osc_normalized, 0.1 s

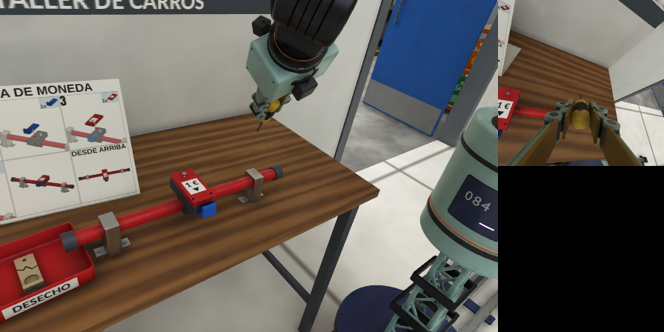R 503 -384 1119, -38 -57 -73, -91 12 39, 32. Base. Camera 980 128 1420, -55 -63 -55, -80 59 12

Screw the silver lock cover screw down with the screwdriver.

[0.098, -0.043, 0.070, 0.120, -0.078, 0.015, 1.00, 0.000, 0.000, 0.000]
